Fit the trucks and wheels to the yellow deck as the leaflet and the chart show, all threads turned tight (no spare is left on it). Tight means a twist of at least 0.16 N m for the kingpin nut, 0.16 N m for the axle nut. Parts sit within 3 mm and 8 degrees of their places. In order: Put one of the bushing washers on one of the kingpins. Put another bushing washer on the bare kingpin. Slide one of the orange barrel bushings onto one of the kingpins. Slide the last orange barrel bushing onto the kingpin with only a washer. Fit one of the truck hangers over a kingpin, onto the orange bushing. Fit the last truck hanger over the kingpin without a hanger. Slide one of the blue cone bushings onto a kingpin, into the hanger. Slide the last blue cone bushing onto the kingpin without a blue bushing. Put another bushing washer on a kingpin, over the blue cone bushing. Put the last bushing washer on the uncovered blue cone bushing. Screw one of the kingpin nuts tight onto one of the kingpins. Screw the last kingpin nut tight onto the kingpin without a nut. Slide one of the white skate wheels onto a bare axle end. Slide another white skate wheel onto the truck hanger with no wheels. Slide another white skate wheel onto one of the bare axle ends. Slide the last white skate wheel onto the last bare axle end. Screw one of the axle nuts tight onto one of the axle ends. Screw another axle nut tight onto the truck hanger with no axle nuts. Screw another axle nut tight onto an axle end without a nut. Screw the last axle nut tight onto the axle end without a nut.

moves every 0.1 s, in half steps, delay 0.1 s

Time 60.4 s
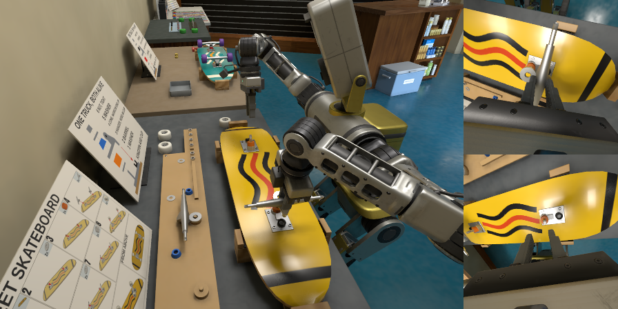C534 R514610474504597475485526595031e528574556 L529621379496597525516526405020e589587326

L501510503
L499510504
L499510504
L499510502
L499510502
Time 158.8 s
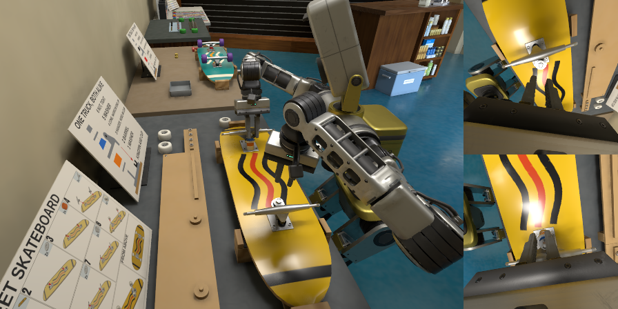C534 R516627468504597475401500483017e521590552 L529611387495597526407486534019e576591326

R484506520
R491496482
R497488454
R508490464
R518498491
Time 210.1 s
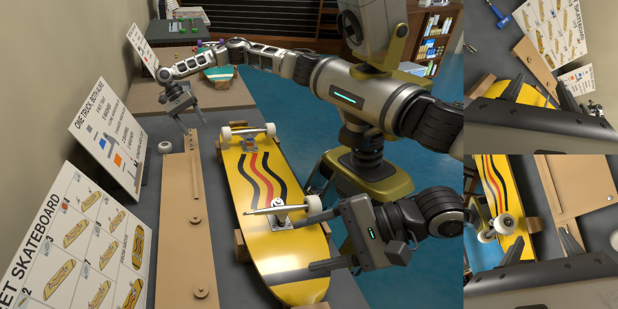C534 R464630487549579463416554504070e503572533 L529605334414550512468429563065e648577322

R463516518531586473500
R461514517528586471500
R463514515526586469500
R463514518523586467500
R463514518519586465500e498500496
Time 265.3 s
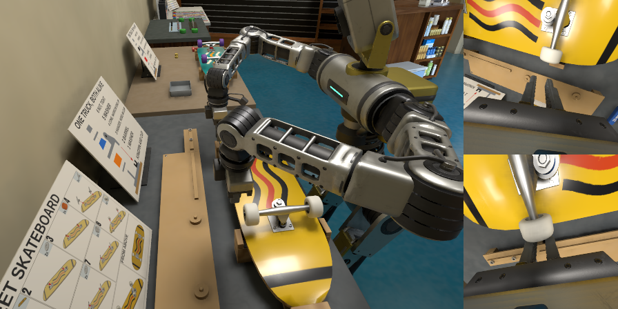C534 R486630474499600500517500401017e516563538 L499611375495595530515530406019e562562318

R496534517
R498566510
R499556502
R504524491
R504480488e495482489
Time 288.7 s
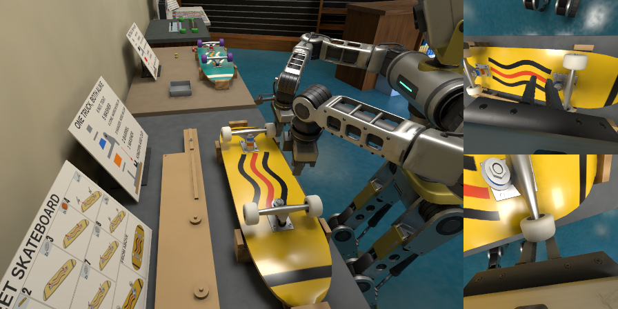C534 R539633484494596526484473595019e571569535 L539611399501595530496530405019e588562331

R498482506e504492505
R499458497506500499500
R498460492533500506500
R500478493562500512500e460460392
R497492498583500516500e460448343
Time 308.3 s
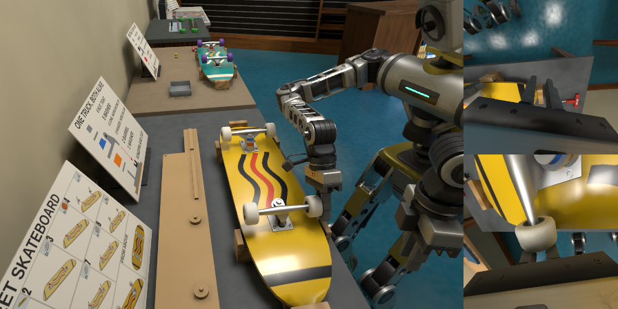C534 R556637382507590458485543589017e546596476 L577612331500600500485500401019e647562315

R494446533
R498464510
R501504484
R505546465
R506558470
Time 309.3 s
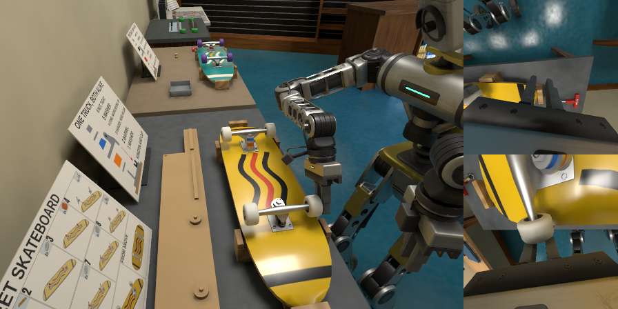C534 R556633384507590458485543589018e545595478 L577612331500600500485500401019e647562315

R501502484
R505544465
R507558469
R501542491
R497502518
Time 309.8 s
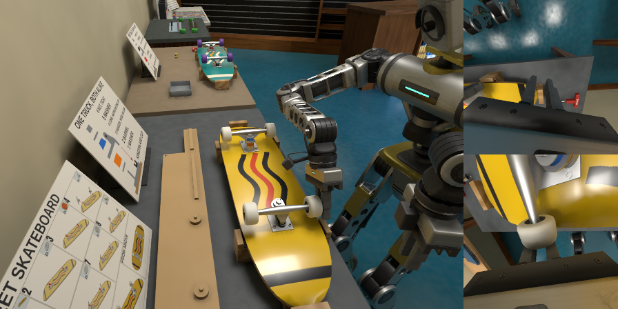C534 R556637381507591459485542590017e546596476 L577612331500600500485500401019e647562315

R494456537e484472533
R494446533e486468524
R496462509
R503502482
R505544465
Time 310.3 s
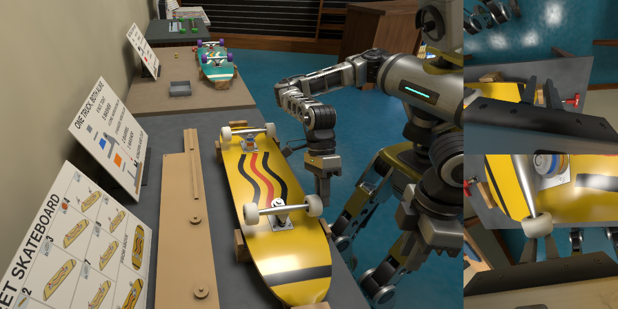C534 R555629385507591458485542589017e545592479 L577612331500600500485500401019e647562315

R507556469
R501540491
R497500515
R495456535
R496444531
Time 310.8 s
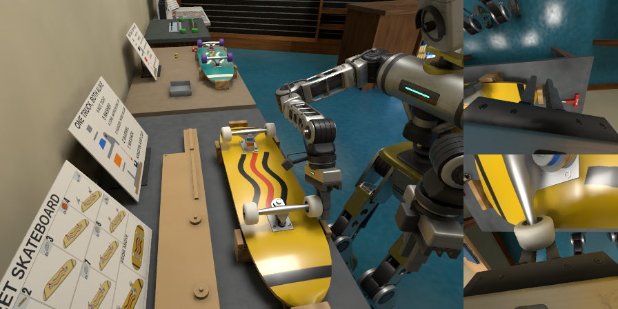C534 R556636383507591458485542589017e546596477 L577612331500600500485500401019e647562315

R496462509
R501500484
R505544465
R506556467e512522476
R502540490e504514498
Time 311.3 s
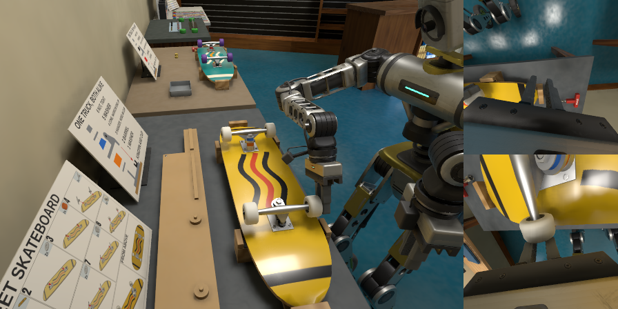C534 R556635383507591459485542590018e546594477 L577611332500600500485500401019e647562315

R500516507
hold
hold
hold
R497470522
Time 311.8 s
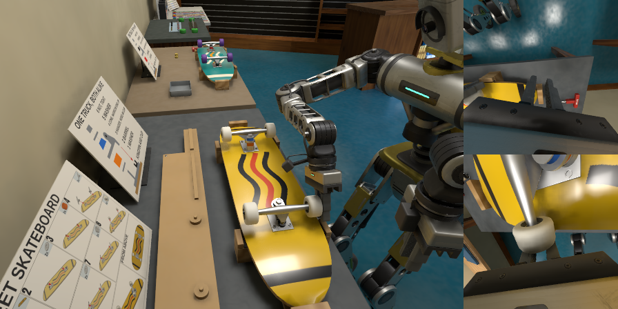C534 R556638382507591458485542589017e546596477 L577612331500600500485500401019e647563315

R492442536
R492446522
R501480496
R505524472
R507554461
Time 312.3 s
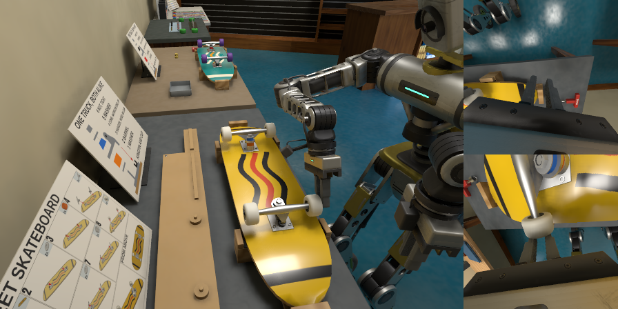C534 R555630385507591459485542590018e545592479 L577612331500600500485500401019e647563315

R503550478
R501522503
R496478527
R494446537e486470531
R492450522
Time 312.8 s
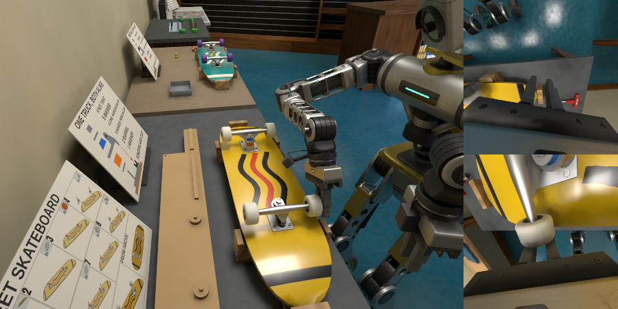C534 R556635383507591458485542589017e546596478 L577612331500600500485500401019e647563315

R498478492
R503522468
R506554463
R505550479
R501522503
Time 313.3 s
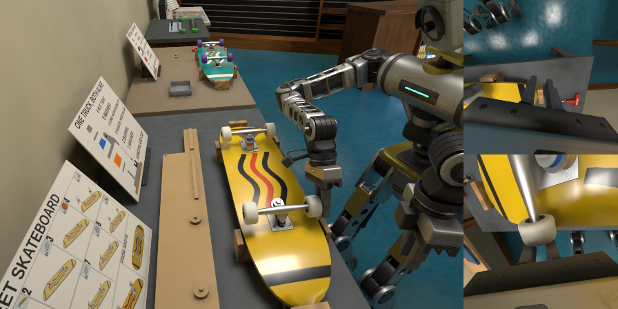C534 R556635383507591459486541590018e546594476 L577612332500600500485500401019e647562315

R496478527
R494444537
R496448517
R502480490
R506524467
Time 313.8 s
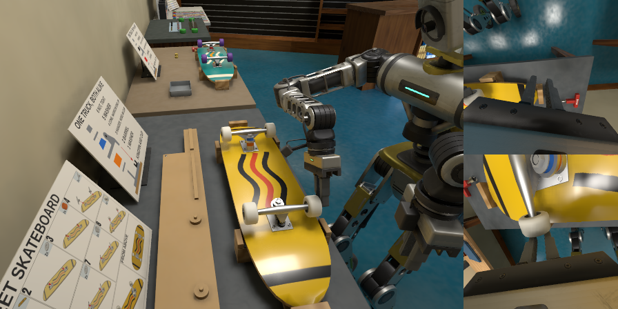C534 R555629386507591458485542589016e545593480 L577612331500600500485500401019e647563315

R505556465e512518469
R503552485
R498522510
R495486525
R496462527504500501500
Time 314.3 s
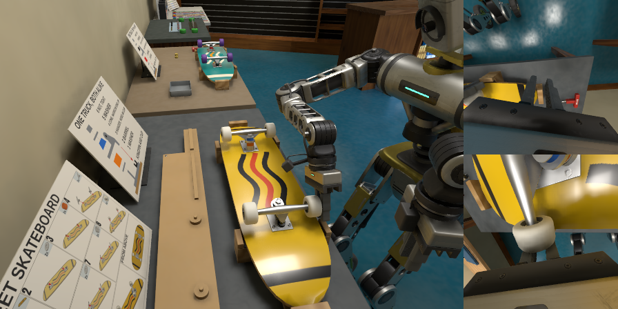C534 R556637383507591459485542590016e546596476 L577612331500600500485500401019e647563315

R497466515533500506500
R498484503564500510500
R498494499576500514500
R496496502577500515500
R497496505562500512500
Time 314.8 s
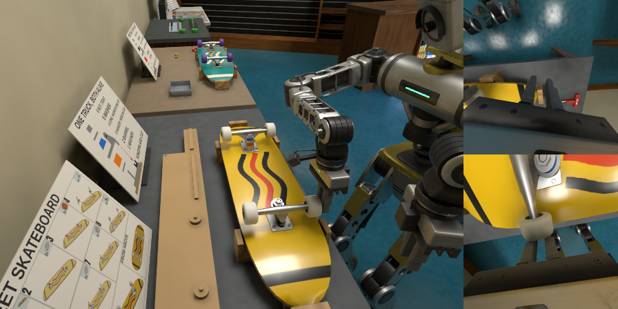C534 R555632386500600501484499599016e549584461 L577612331500600500485500401019e647562315

R501496503533502506500
hold
hold
hold
R500500500500498500484
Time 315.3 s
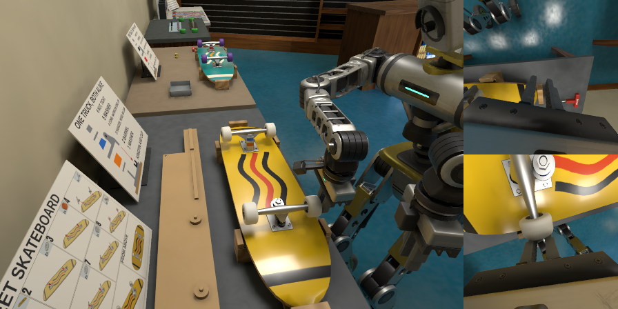C534 R555631386496597522485477596016e557579446 L577612331500600500485500401019e647562315

hold
hold
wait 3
R499502497471500497500
R501502496442500492500e438522603
R499502494429500487500
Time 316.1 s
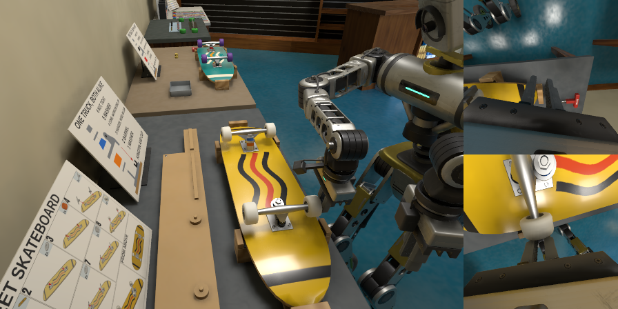C534 R555631386497599515484484598014e554580450 L577612331500600500485500401019e647562315

R501500496436500487500
R499500497459500493500
R500500500
hold
hold
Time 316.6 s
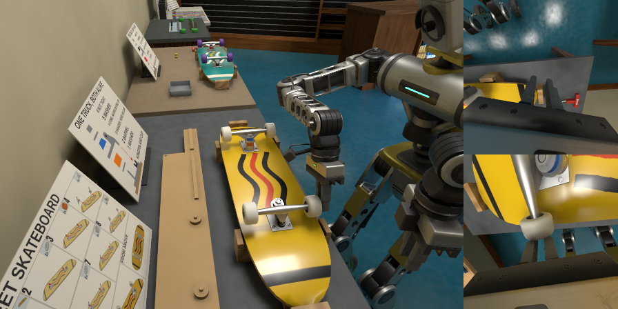C534 R555631385504595470484530594014e545589472 L577612331500600500485500401019e647562315

R501500498476500496500
R499498497452500491500
R501498496442500489500
R501496498448500491500
R500498500467500494500
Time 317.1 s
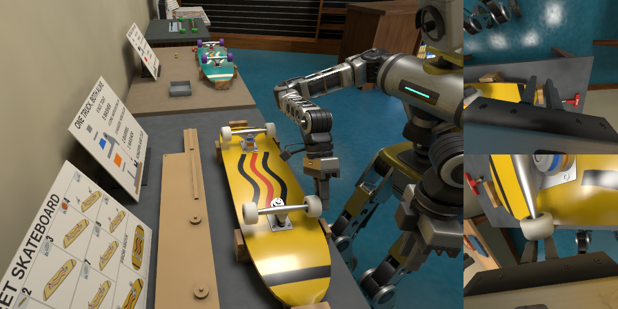C534 R555631384509584446486555582014e545597485 L577612331500600500485500401019e647562315

hold
hold
hold
R500500500481500496500
R501498498460500494500
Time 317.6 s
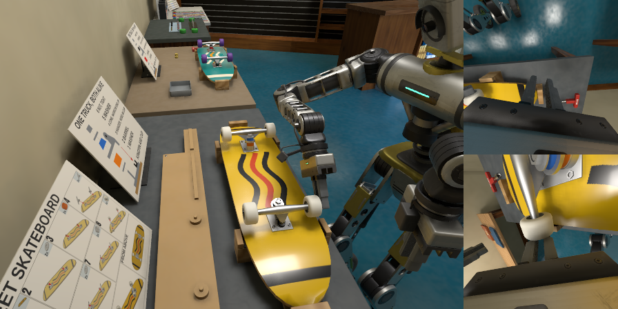C534 R555631384511574434488567573013e547602491 L577612331500600500485500401019e647562315

R501496498451500493500e528548558
R501496498454500493500
R500498500472500495500
R499498502490500498500
hold
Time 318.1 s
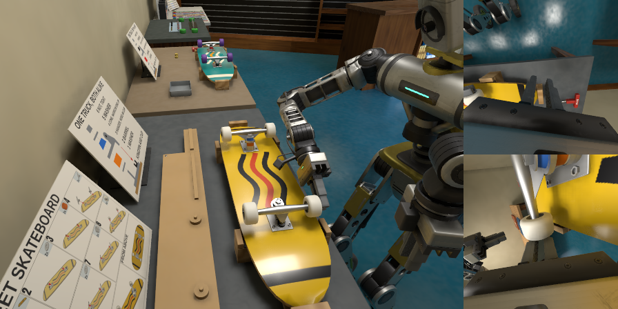C534 R555630383514547413492589546013e553613503 L577612331500600500485500401019e647563315

hold
R499500502498502499510
R499500502498502499505
hold
hold
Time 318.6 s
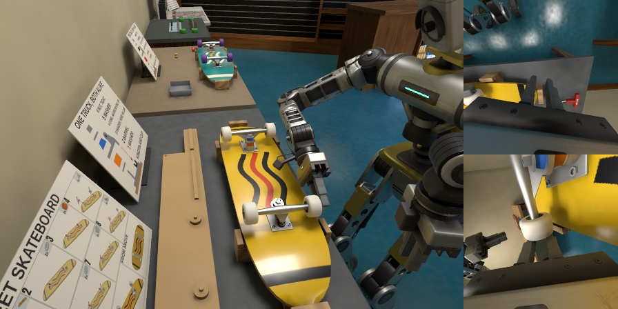C534 R555630384514546412493589545023e553613503 L577612331500600500485500401019e647563315

R503500499506498502500
R504506498535498505500
R501510498568500511500
R497510501586502516500
R497508505591500517500
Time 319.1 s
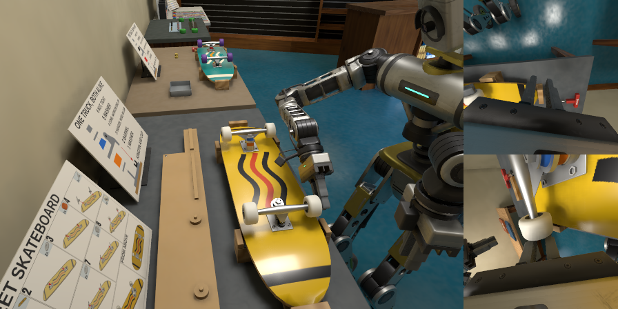C534 R556631383513566426489575565018e548606495 L577612331500600500485500401019e647563315

R497504508590500514500e495400356
R498500510589500515500
R496498512585500515500
R498496510580500514500
R500494507556500510500
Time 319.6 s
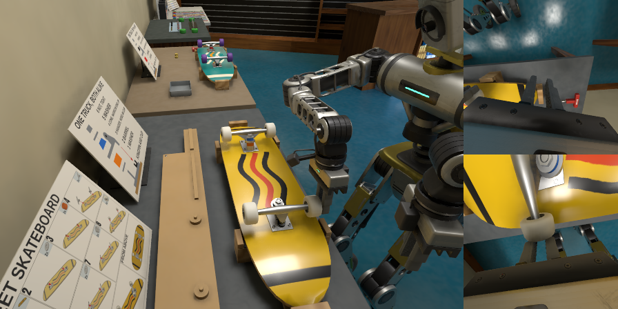C534 R555632385500600498484502599018e550583458 L577612331500600500485500401019e647562315

hold
R498500503
hold
R500500500500500500483
R501500498
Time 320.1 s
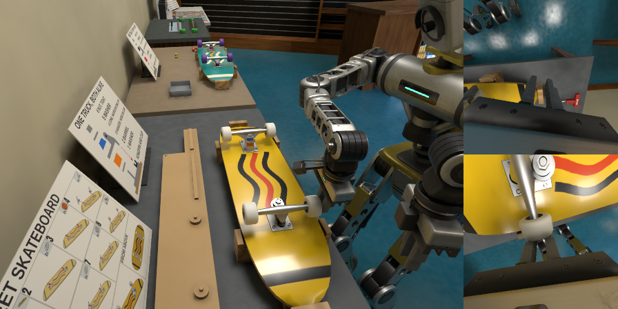C534 R555631386496597522484477596018e557579446 L577612331500600500485500401019e647562315

hold
hold
hold
hold
R499502497471500497500
R499502494441500491500
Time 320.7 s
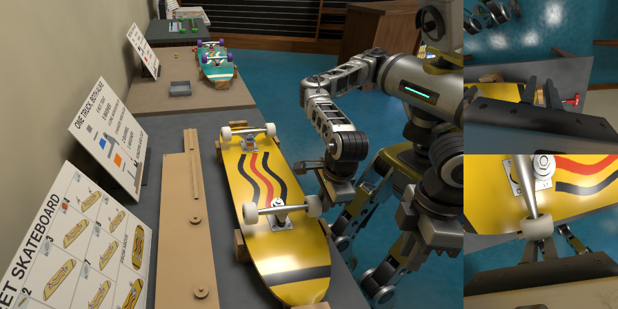C534 R555631386496597522484477596013e557579446 L577612331500600500485500401019e647562315

R500502493429500487500e441542624
R502498494436500487500
R499498497459500493500
R500498500482500497500
hold
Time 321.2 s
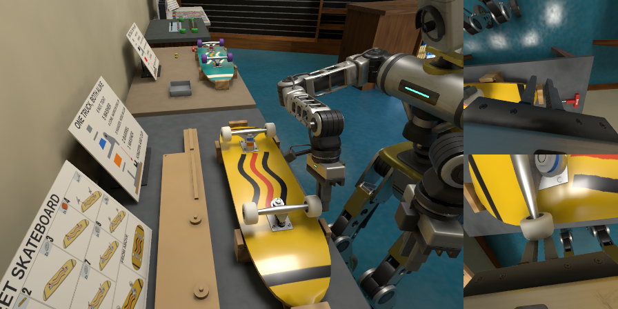C534 R555631385504596474484526595013e545588471 L577612331500600500485500401019e647563315

hold
R501498498476500496500
R501498496452500491500
R501496496442500489500
R499496497445500491500
